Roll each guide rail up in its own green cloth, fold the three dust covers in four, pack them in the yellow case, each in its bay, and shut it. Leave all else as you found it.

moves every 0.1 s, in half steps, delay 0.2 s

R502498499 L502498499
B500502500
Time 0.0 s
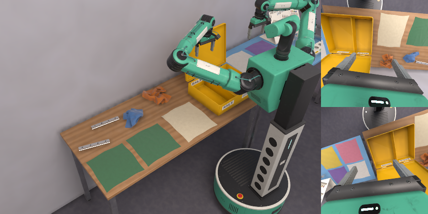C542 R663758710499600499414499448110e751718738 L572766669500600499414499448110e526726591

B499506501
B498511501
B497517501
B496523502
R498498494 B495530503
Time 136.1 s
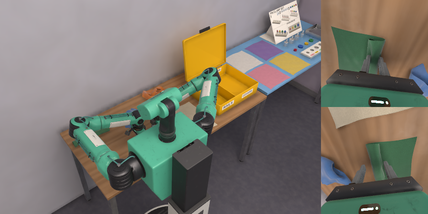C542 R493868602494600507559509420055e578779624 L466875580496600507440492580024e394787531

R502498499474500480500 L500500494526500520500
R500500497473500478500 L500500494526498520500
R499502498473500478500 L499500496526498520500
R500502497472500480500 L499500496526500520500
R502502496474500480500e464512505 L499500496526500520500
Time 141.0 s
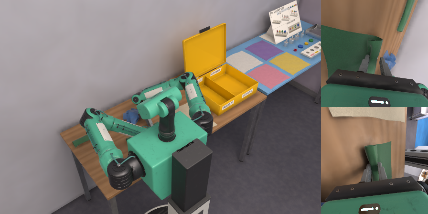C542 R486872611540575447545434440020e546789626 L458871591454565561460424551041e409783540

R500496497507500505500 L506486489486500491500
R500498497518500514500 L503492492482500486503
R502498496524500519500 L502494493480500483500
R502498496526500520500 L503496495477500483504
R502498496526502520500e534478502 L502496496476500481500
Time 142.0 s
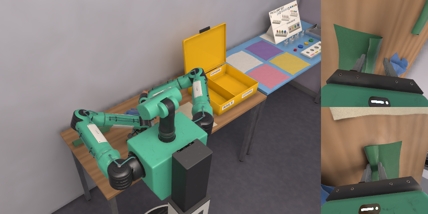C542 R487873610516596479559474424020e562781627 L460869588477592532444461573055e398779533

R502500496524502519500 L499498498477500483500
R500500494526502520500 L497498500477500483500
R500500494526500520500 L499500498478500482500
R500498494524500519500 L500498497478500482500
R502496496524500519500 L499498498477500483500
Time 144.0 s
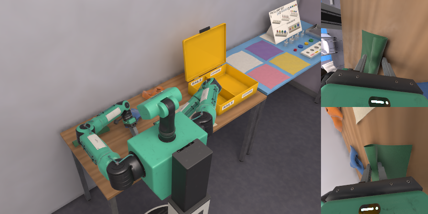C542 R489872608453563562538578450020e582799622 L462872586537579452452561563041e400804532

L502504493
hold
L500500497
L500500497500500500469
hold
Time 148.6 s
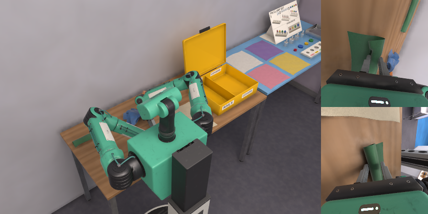C542 R492871603539575447545434440037e553788627 L465873582455566561461424553024e414784543

R500502497
hold
hold
R500498497500500500490
R500498497500500500490
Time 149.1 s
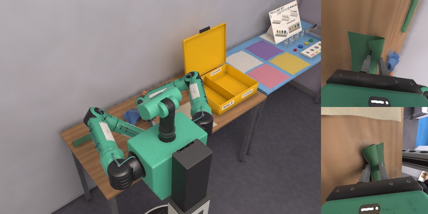C542 R492872603538576447546435440026e554788627 L465873582455566561461425553024e414784543

R500498497500500500490
R500498497500500500490
R500496497500500500490
hold
hold
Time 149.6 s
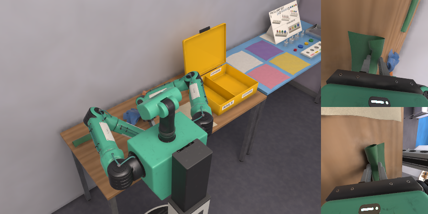C542 R492872603538576447545435439020e554788627 L465873582455566561461424553024e414783543

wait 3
R497498503500498500500 L495496504
R491498508 L489496509
R488498511 L486496512
R489498512500498500500 L488496513
R491498511 L489496512
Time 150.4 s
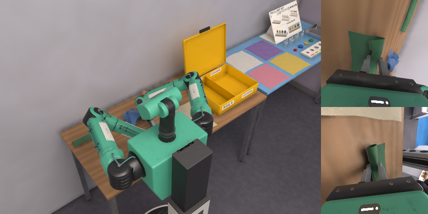C542 R490872605538576447545435439020e552789627 L463873584455566561461425553024e413783542

R491498511 L489496512
R491498511500498500500e480498499 L488496513
R492498509 L488494513503496500500
R494498505502498499500
R499500498 L497496500
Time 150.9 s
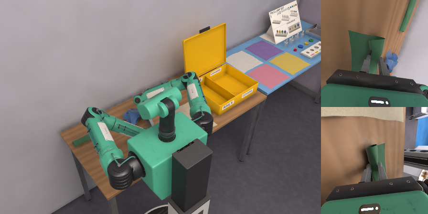C542 R488872609539576447545435439020e549789627 L460873588455566560461425553024e411782541

L499496498
hold
L499496498503498497510
L498494501503498497507
R503500495498498501500 L500494500502498496507
L502492496
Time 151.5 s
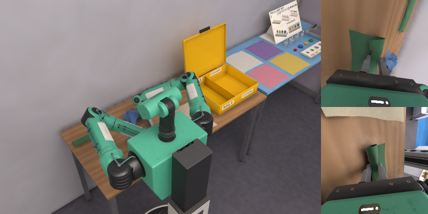C542 R487872609539576448545435439020e548789627 L460872588455565560460424552032e411782541

L505490490500500500505
R502498496500498500500 L508486488497500497500
R500498497501498502500 L509484486491500492504
R500500497511498509500 L505488490484500488500
R500500497520500517500 L503494495480500483503
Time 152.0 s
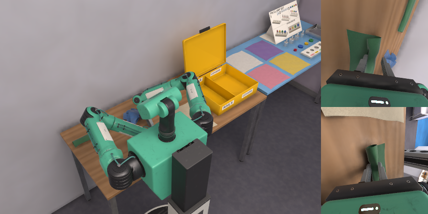C542 R488872609540575448546434440020e548789627 L461870587456568559458427554046e409780540

R502502496526500520500 L502496496477500483500
R502504496527500522500 L500496497477502483503
R500504497527500522500e534480502 L500496500478502482500
R499504498526500520500 L499496498478500482503
R500506500526502520500 L500496497477500483500e480494486
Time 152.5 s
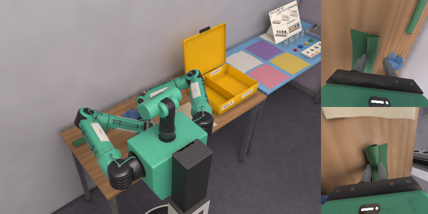C542 R488872608527590465555456429020e558783627 L461869586468584543449446567052e401779535

R499506498527502522500 L502498499477500483500
R500506500527500522500 L500498500477500483500
R502506499526500520500 L497498500477500480500
R500506497526500520500e524490497 L497498500478500482500
R500504497526502520500 L497498500477502483500
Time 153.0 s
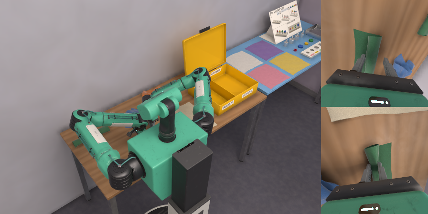C542 R488873608509599488561485422020e567780626 L462868586483596523441472576055e395779531

R500502497526502520500 L498498501477502483500
R500500497526500520500 L498500501478500482500
R500500497526500520500 L499498498478500482500
R500498497526500520500 L497498497477500483500
R499498498526500520500 L497500500477500483500
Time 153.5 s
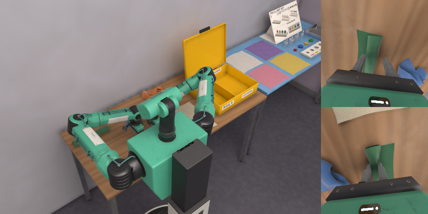C542 R489873608490599513560516422020e574780625 L461868587501600501440500580055e393785529

R499498498527502522500 L498502501477500483500
R500498497527502522500 L499502498477500483500
R500498497526500520500e513526497 L500502497477500483500
R499498496526500520500 L499502498477500483500e514528507
R499498496526500520500 L499504496477502483497
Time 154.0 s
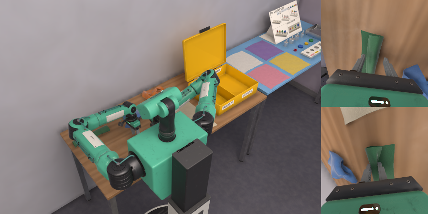C542 R489873607472589537554546430020e580786624 L461869587518596478442528577055e394793530

R500498497524500521500 L502504496480500483500
R500498497524500521500 L502504496477500483500
R500496497526502520500 L502502496477500483500
R500494497524502519500 L502504496480500483495
R497494497515500514500 L503508492488500489500
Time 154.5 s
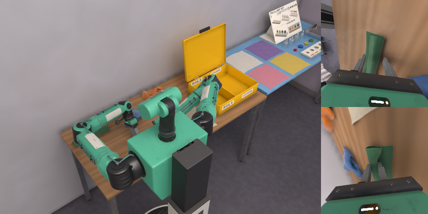C542 R489873607457571556543571444020e582796623 L461870587533585458449553568052e398802531

R497496497505500506500 L504510489496500498494
R500496497 L505508488
L505506490500500500490e501500502
hold
L502500499
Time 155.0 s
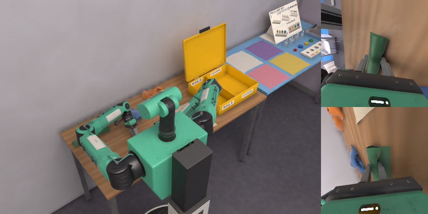C542 R489872607452562562538578451020e583799622 L462873585538579452453562563032e400805532

hold
hold
L499498496500500500469
hold
hold
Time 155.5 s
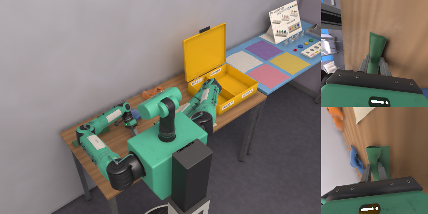C542 R489872607452562562538578451020e583799622 L462873585538579451453562563026e400805532

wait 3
R498494501500504503510 L502498496501504502500
R497490503500506503512
R499490498
R502490493500502500506 L502500496502504499500
R506486489497500497500
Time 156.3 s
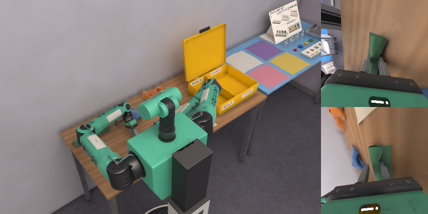C542 R489871607453562563536579450033e582799622 L462873585537579451452561563025e400805532

R508484488491500492504 L499498496503502500500
R506486492482500486500 L500500494512500508500
R503492495476500481504 L502502496522500516500
R500496494474500480500 L500502497526502517500
R500496497474500480505 L500504497526500517500
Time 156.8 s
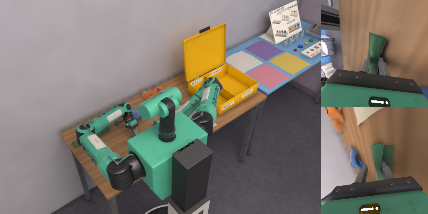C542 R490868605460574554544568441047e584793623 L463873585531585458449552569025e398802531

R502496499472500480500 L500504497527500519500e486468496
R500496500472500480500 L499506496527500519500
R499496498473500478500e483466507 L500506497527498519500
R499498498473500478500 L499506498526498520500
R500498500474500480500 L499508498526500520500
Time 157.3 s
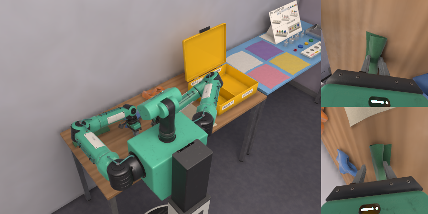C542 R491868605476591532554541427052e582784624 L463874584515597482443523578025e394793530

R500498500474500480503 L499508498526500520500
R499498498473500478500 L499506496527498519500
R497498500473500478500 L499504496527498519500
R498498501473500481500e469490504 L497502497524500519500e515472514
R500498500473500481500 L499500498526500520500
